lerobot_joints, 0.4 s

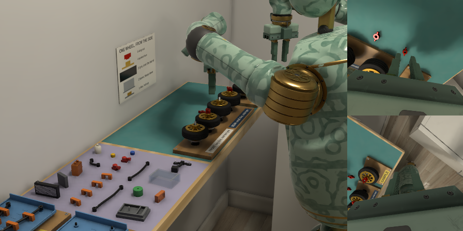R joints 140 77 -102 124 -118 130 -145, 402 -350 130, 0 0 -100, -56 -83 0, 29. L joints 119 -14 -100 56 142 -104 129, 532 -119 58, -2 0 -100, 47 -88 -1, 23. Torso joints 196. Camera -271 1196 558, 55 -75 -36, -81 -59 -1
{"right_j1.pos": 139.6, "right_j2.pos": 77.0, "right_j3.pos": -101.9, "right_j4.pos": 124.2, "right_j5.pos": -118.4, "right_j6.pos": 130.4, "right_j7.pos": -144.8, "right_grip.pos": 26, "left_j1.pos": 118.8, "left_j2.pos": -13.9, "left_j3.pos": -100.4, "left_j4.pos": 56.4, "left_j5.pos": 142.3, "left_j6.pos": -104.5, "left_j7.pos": 129.1, "left_grip.pos": 21, "t1.pos": 195.7}

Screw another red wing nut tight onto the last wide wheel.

{"right_j1.pos": 139.6, "right_j2.pos": 77.0, "right_j3.pos": -101.9, "right_j4.pos": 124.2, "right_j5.pos": -118.4, "right_j6.pos": 130.4, "right_j7.pos": -144.8, "right_grip.pos": 26, "left_j1.pos": 116.4, "left_j2.pos": -13.5, "left_j3.pos": -101.3, "left_j4.pos": 57.5, "left_j5.pos": 139.3, "left_j6.pos": -101.9, "left_j7.pos": 128.6, "left_grip.pos": 21, "t1.pos": 195.6}
